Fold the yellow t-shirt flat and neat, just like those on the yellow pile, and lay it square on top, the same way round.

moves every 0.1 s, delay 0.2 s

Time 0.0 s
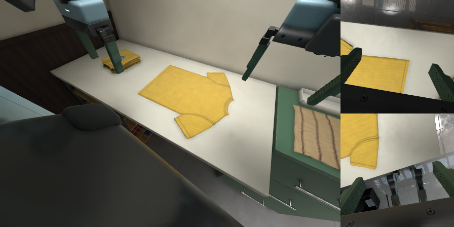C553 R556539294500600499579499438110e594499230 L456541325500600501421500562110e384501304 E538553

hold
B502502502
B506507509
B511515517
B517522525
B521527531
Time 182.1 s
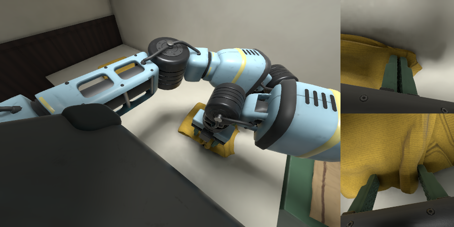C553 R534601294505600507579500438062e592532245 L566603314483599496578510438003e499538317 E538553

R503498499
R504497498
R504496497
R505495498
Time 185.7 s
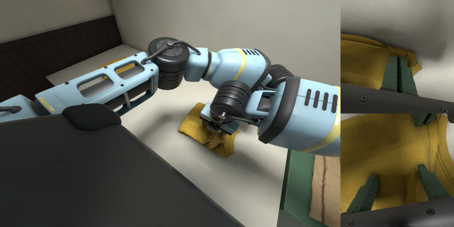C553 R545601305516597520579500439066e592531244 L566603314483599496578510438003e499538317 E538553

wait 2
R500502501
R500504501
R501505500
R501503500
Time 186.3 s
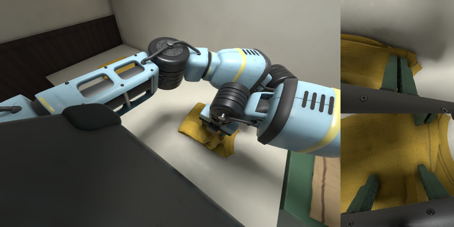C553 R545602305516597521579500439066e592532245 L566603314483599496578510438003e499538317 E538553

R500502500
R500502501
hold
hold
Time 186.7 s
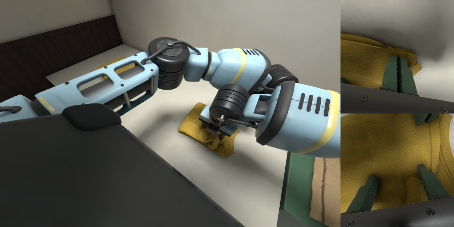C553 R545603305516597521579500439066e592532245 L566603314483599496578510438003e499538317 E538553

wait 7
R501501500500500500523
R502501499
R504501497
R505501496
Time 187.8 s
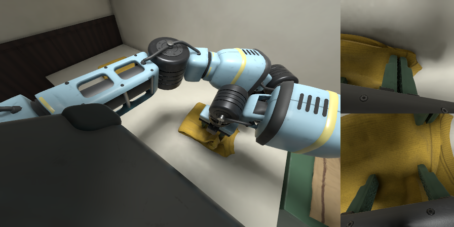C553 R545603306516597521579500439068e592533245 L566603314483599496578510438003e499538317 E538553

R505501496
R504501498
hold
R501502500
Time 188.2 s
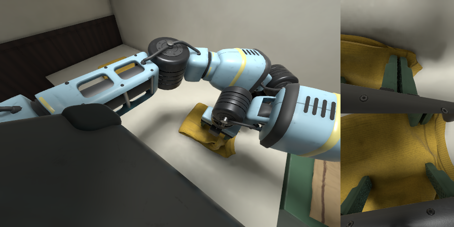C553 R547604304516597521579500439089e594533243 L566603314483599496578510438003e499538317 E538553

hold
hold
hold
R500495500500500500492
R500490500
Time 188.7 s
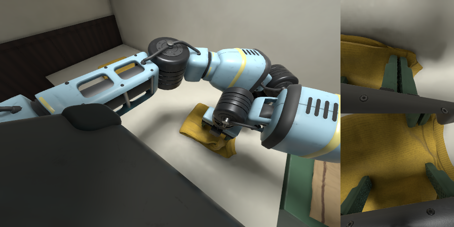C553 R547604304516597521579500439089e594533243 L566603314483599496578510438003e499538317 E538553

R500486500500500500492
R499485499500500500492
R498485498
R498486498500501500492
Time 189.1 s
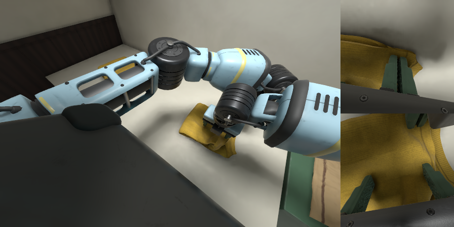C553 R547600304516597521579500439080e595531242 L566603314483599496578510438003e499538317 E538553

R498488497
R497491495502500499492
R495494489504500497500
R493495483506500495500
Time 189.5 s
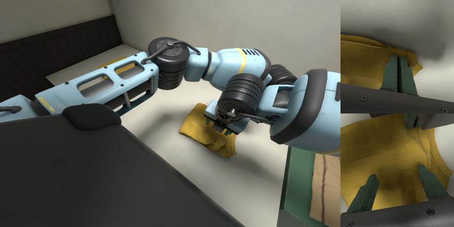C553 R546594303516596521579500438065e595527242 L566603314483599496578510438003e499538317 E538553

R491495478506500495500
R490497475506500495500
R492499477506500495500
R493501480506500495500
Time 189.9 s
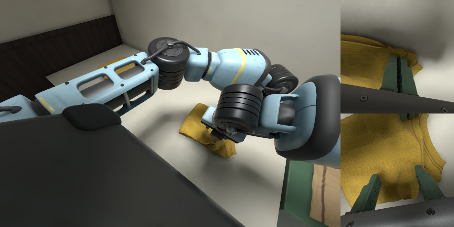C553 R543591296522593528579500438057e595524241 L566603314483599496578510438003e499538317 E538553

R493504482506500495500
R493507484506500496500
R494509485505500496500
R495509487504500496500
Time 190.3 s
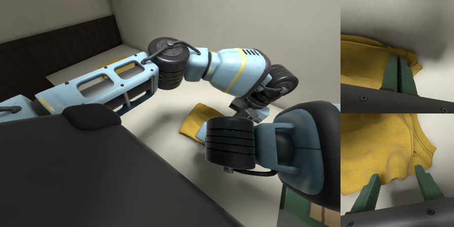C553 R540592286529588537579500438057e593522242 L566603314483599496578510438003e499538317 E538553

R496510489504500496500
R497509491503500497500
R498505495e494499504
hold
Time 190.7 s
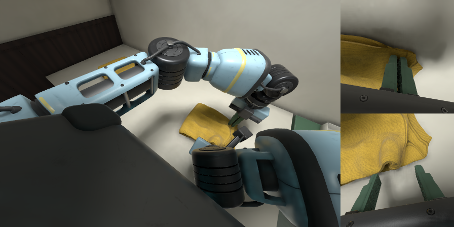C553 R537596281534583544579500438057e590523245 L566603314483599496578510438003e499538317 E538553

R500500500
hold
R501501500500500500492
R501503501
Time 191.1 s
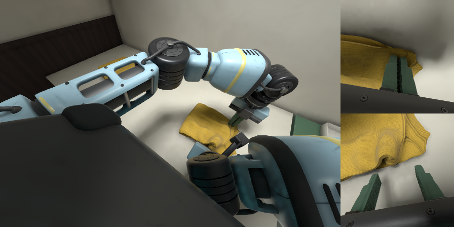C553 R537597279535582545579500438057e588523246 L566603314483599496578510438003e499538317 E538553

R502505502500500500492
R502506503500500500492
R503506504
R504506505
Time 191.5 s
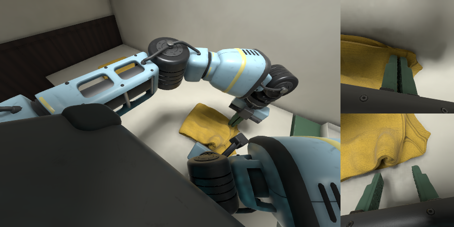C553 R537598280535582545579500438041e589524246 L566603314483599496578510438003e499538317 E538553

R504505505
R505505506
R505504506501500501500
R505503507
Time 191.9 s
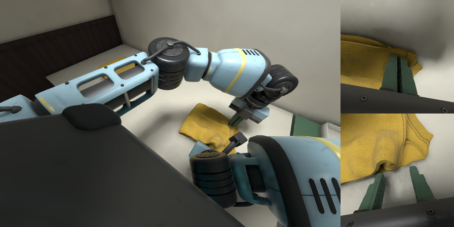C553 R539601282535582545579500438041e589525246 L566603314483599496578510438003e499538317 E538553

R505502507
R504502506
R504501504
R503501502
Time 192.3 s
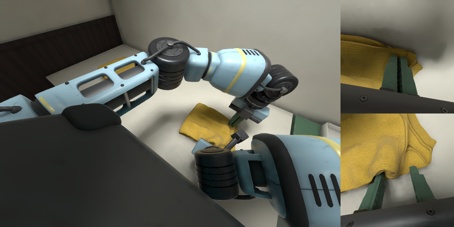C553 R541602285535582546579501438041e591526245 L566603314483599496578510438003e499538317 E538553

R501500501
hold
hold
R502500501500500499492
R504499502
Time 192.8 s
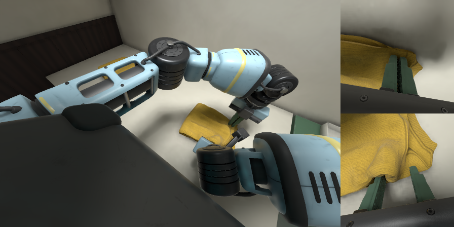C553 R542602286535582546579501438041e592526244 L566603314483599496578510438003e499538317 E538553

R505499503
R504499502499500500493
R503500501
R501500501
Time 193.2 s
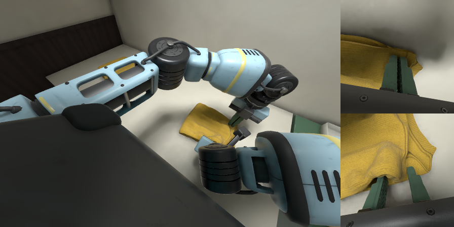C553 R543602286535582545579500438026e592526244 L566603314483599496578510438003e499538317 E538553

hold
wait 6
R502500500500500500493
R504500500
R505500500501499500495
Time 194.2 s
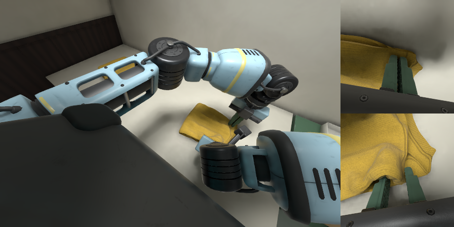C553 R544602287535582545579500438026e592526243 L566603314483599496578510438003e499538317 E538553

R505500501501499500491
hold
R501499500500500500509
hold
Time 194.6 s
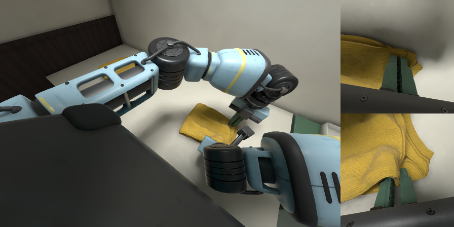C553 R546602287535582546579500439009e594526242 L566603314483599496578510438003e499538317 E538553

hold
hold
hold
R500501501500500500492
hold
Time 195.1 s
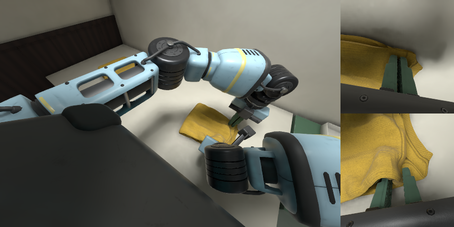C553 R546602287535582546579500439018e594525242 L566603314483599496578510438003e499538317 E538553

R500500500
R500500500500500500496
hold
R500500500500500500497
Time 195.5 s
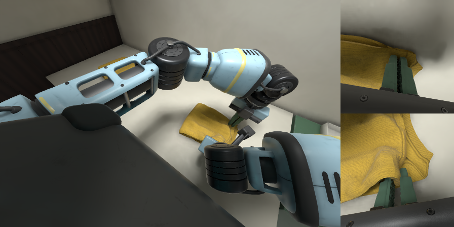C553 R546602287535582546579500439005e594525242 L566603314483599496578510438003e499538317 E538553

hold
hold
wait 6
R500496499499501499500
R500492498498501498500
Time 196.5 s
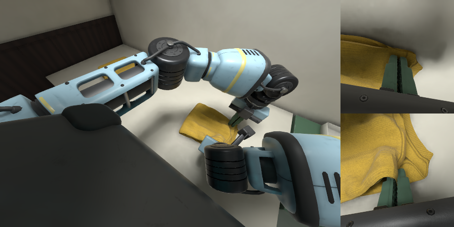C553 R546602287535582546579500439004e594525242 L566603314483599496578510438003e499538317 E538553

R500490497497500497500
R500490496497500497500
R500490495497500496500
R500490495496501495500
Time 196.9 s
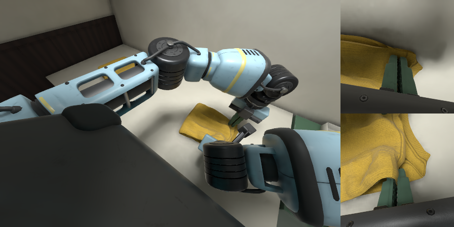C553 R546599286538582543579496439004e593523242 L566603314483599496578510438003e499538317 E538553

R501491494494501494500
R502492494492500493500
R504494494492500493500
R504495494493501493500
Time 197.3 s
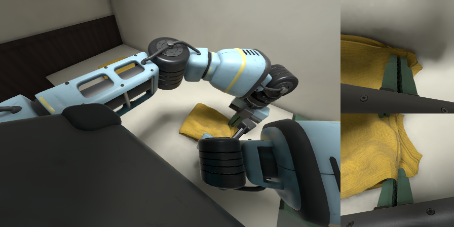C553 R546594284544582538578487439004e590519244 L566603314483599496578510438003e499538317 E538553

R503496494494501494500
R503497495495500495500
hold
R501500499499500499500
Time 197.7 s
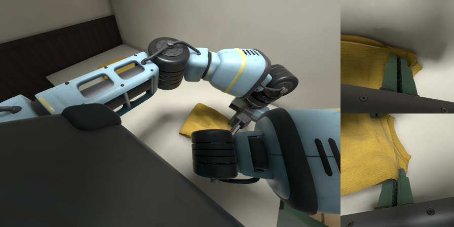C553 R547592281552580529575472440004e586517245 L566603314483599496578510438003e499538317 E538553

hold
hold
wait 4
R500500499498501498500
R501500499495501496500
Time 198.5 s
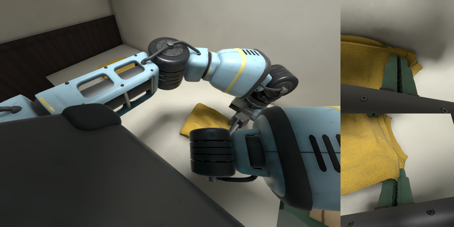C553 R548592280554580527575469441004e586516246 L566603314483599496578510438003e499538317 E538553

R502501499494500495500
R503501499493501494500
R503502498492501493500e482491507
R503502498492501492500e478486507
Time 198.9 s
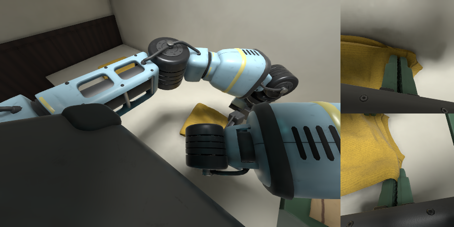C553 R548592280559578521572461443004e583516247 L566603314483599496578510438003e499538317 E538553

R503502498492501492500
R503503498491501492500
R503504498492501493500
R502504498494501494500e492511507
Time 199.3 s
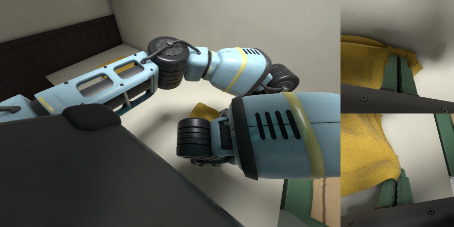C553 R550592279568573510566446448004e576513250 L566602314483599496578510438003e499538317 E538553

R501506498496501496500e499514505
R501508498497500498500e500514504
R502508498498500498500e500511503
R502508498498500498500
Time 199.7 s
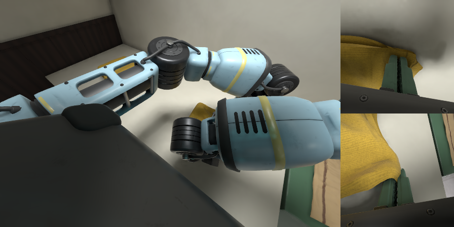C553 R550595278573568503561437452004e572517253 L566602314483599496578510438003e499538317 E538553

R501508498
R501508499499501499500
R501507499498501499500
R501506499
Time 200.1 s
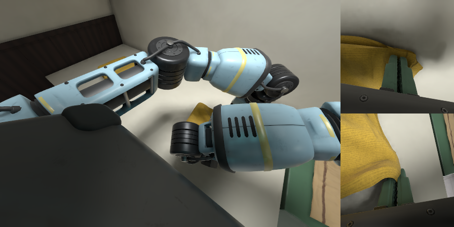C553 R551598277574567502560435454004e572521254 L566602314483599496578510438003e499538317 E538553

R500504499499500499500
hold
hold
hold
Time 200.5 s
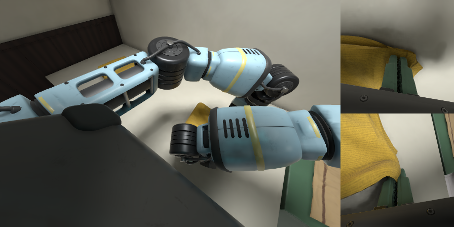C553 R551601277575566500559433455004e571523255 L566602314483599496578510438003e499538317 E538553

R501500500500500500510
hold
hold
hold
hold
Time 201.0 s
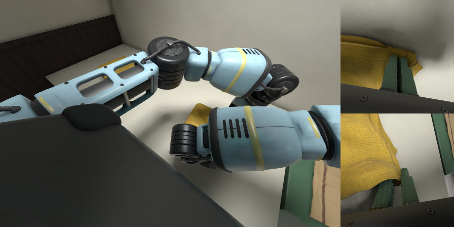C553 R551601277575566500559433455014e571523255 L566602314483599496578510438003e499538317 E538553

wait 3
R498500498
R497500495e503505500
R496500493e504508500
R497500493501500500500e502505500
R496500493e500500500
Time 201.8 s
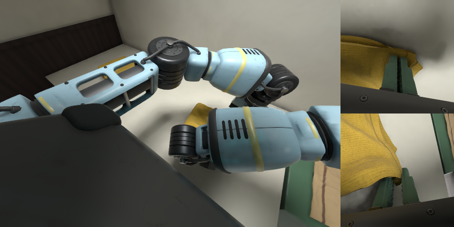C553 R551601276575566500559433455014e572524255 L566602314483599496578510438003e499538317 E538553

R496499493
R496499494
R496499495
R497500496500500501500
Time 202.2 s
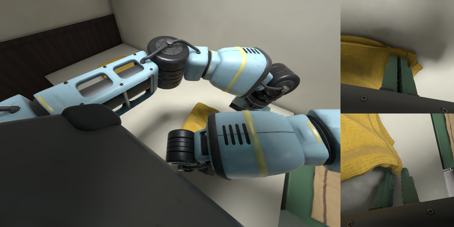C553 R549600272575566501559433454014e572524255 L566601314483599496578510438003e499538317 E538553

R497499497501501503500
R497497498501502507500e508490495
R497494499502503511500e508480492
R497490499502504512500e510474489
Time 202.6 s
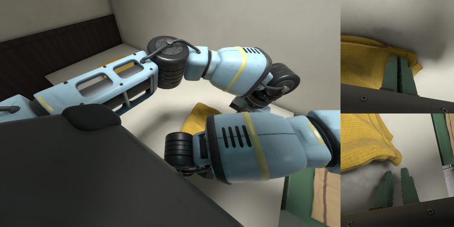C553 R547599270574567501560435453014e572524255 L566601314483599496578510438003e499538317 E538553

R496488499502504512500
R496487500502503512500
R496487501502503513500
R497488503503503514500
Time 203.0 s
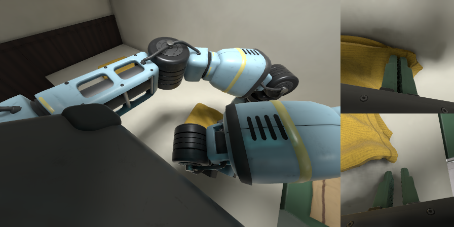C553 R546596270562579500567447448014e577516251 L566602314483599496578510438003e499538317 E538553

R497489505503503515500
R498491508502502516500
R500491512502502516500
R501492515502502515500e524511484
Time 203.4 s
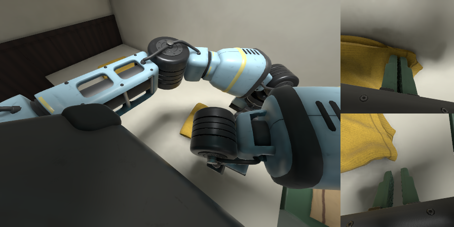C553 R544591271544590501574465443014e587515244 L566602314483599496578510438003e499538317 E538553

R502492517502501514500e519513487
R503492518502501513500
R502493517502501512500
R502494515502501510500
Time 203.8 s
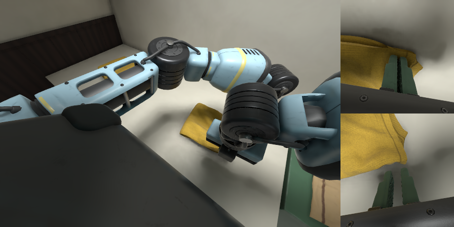C553 R544587278522598503579485440014e597519237 L566602314483599496578510438003e499538317 E538553

R502495513502501509500
R501497508
R501499503
R500500501500500500500
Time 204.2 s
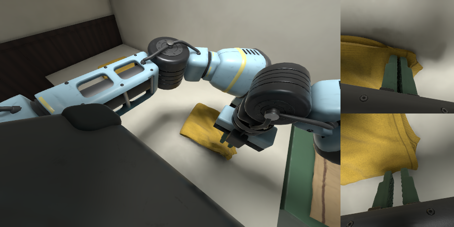C553 R545584284505600506579499439014e602522233 L566602314483599496578510438003e499538317 E538553

R500500500
hold
L500500500
L499498500
L500495500500500499500
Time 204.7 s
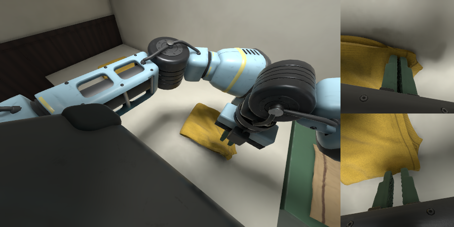C553 R545584285504600506579500439014e602523233 L566602314483599496578510438003e499538317 E538553

L500493500
L500492500
L500492500
L500492501500500499500
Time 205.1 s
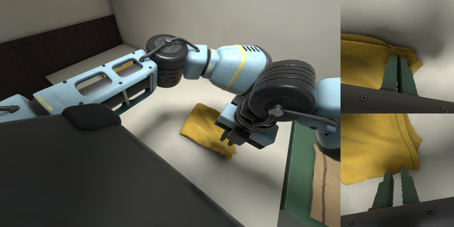C553 R545584285504600506579500439014e602523233 L566600314484599496578510438003e498537318 E538553

L500491501
L500491501500500499500
L500491500
L500490501500500499500
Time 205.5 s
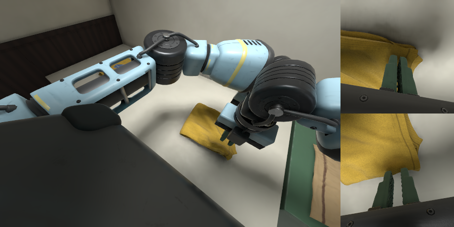C553 R545584285504600506579500439014e602522233 L566596314485599496578509438003e498535318 E538553

L499490501
L499490501
L499490501500500499500
L499490501
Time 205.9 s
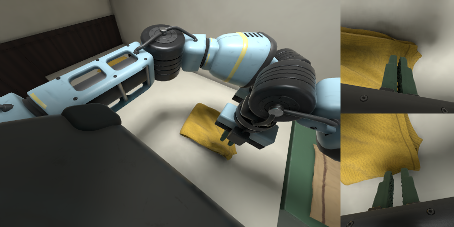C553 R545584285504600506579500439014e602522233 L566592314487599496578508438003e497533319 E538553

L499490501500500499500
L499490502500498499500
L497490503501495499500
L493490505501492498500
